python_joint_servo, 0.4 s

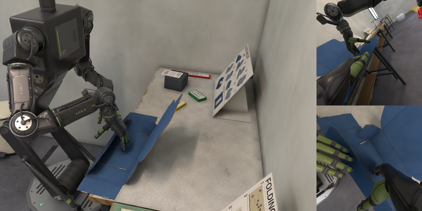R joints 30 42 -46 114 46 -91 28, 374 -191 823, -40 -16 -90, 83 34 -43, 96, tips 15 -12 123, 21 106 124, 4 105 126, -12 107 122, -28 103 103. L joints -14 14 -36 117 25 -42 -27, 292 -49 774, 22 -31 -93, -51 77 -38, 28, tips 55 -104 74, 26 -141 101, 4 -153 102, -24 -142 101, -40 -122 86. Torso joints 445. Base. Camera 849 -1095 1614, -25 82 -52, 95 31 4
right.servo_j([0.530, 0.737, -0.804, 1.982, 0.806, -1.594, 0.485])
right.gripper.move(0.096)
right.move_thumb(0.015, -0.012, 0.123)
right.move_index(0.021, 0.106, 0.124)
right.move_middle(0.004, 0.105, 0.126)
right.move_ring(-0.012, 0.107, 0.122)
right.move_little(-0.028, 0.103, 0.103)
left.servo_j([-0.248, 0.238, -0.631, 2.039, 0.435, -0.726, -0.475])
left.gripper.move(0.028)
left.move_thumb(0.055, -0.104, 0.074)
left.move_index(0.026, -0.141, 0.101)
left.move_middle(0.004, -0.153, 0.102)
left.move_ring(-0.024, -0.142, 0.101)
left.move_little(-0.040, -0.122, 0.086)
torso.move(0.445)
base.move(0.000, 0.000, 0.000)

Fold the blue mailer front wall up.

right.servo_j([0.409, 0.814, -0.779, 2.068, 0.718, -1.423, 0.509])
right.move_index(0.021, 0.105, 0.124)
right.move_middle(0.003, 0.120, 0.122)
right.move_little(-0.028, 0.105, 0.102)
left.servo_j([-0.294, 0.339, -0.712, 1.985, 0.561, -0.424, -0.544])
left.move_index(0.027, -0.142, 0.098)
left.move_middle(0.004, -0.154, 0.102)
left.move_ring(-0.024, -0.142, 0.100)
left.move_little(-0.039, -0.122, 0.085)
